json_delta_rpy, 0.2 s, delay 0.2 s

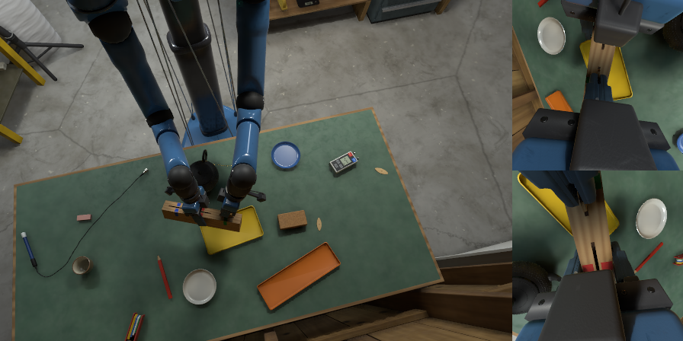R 602 -167 147, 41 6 -91, 81 -48 34, 44. L 626 -87 202, 16 -38 -91, -81 48 -34, 3. Base. Camera 879 -62 1286, -31 11 -94, 34 94 0

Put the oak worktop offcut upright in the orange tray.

{"right": {"position": {"x": -0.1, "y": 0.2, "z": 0.7}, "grip": 0.30}, "left": {"position": {"x": 0.7, "y": -0.3, "z": -1.1}, "grip": 0.00}}
